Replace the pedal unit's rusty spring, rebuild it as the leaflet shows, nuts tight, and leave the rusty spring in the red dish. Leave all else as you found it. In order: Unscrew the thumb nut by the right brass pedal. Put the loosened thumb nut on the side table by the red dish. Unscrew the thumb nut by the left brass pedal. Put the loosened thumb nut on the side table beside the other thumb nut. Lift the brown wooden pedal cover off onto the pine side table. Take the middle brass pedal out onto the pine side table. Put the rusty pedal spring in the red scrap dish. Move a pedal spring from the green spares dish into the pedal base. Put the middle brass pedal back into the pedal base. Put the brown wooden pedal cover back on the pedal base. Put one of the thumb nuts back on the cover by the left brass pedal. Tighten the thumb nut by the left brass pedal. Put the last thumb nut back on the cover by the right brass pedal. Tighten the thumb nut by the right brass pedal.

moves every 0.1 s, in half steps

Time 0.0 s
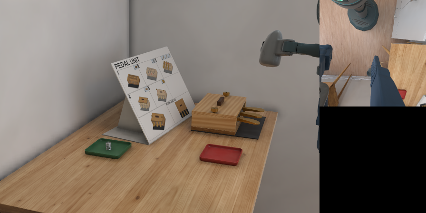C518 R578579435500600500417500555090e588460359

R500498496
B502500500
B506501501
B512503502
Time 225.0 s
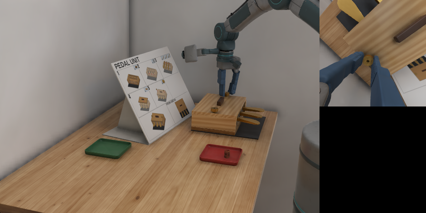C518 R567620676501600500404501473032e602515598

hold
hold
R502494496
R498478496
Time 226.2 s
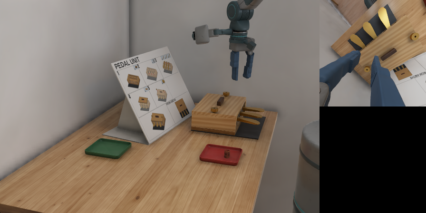C518 R576599655502600501404502473033e609487580

R520474460
R510486479
R503494492
hold
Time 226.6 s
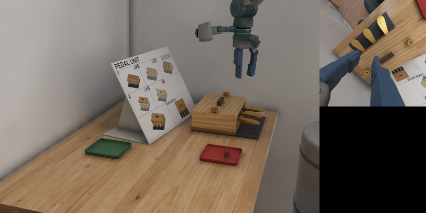C518 R578596650502600500404502473033e611482576

hold
hold
hold
hold
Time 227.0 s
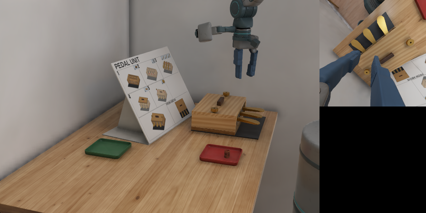C518 R578596650502600500404502473033e611482577

hold
hold
hold
hold
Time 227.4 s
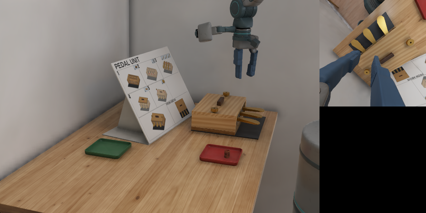C518 R578596650502600500404502473033e611482577

done
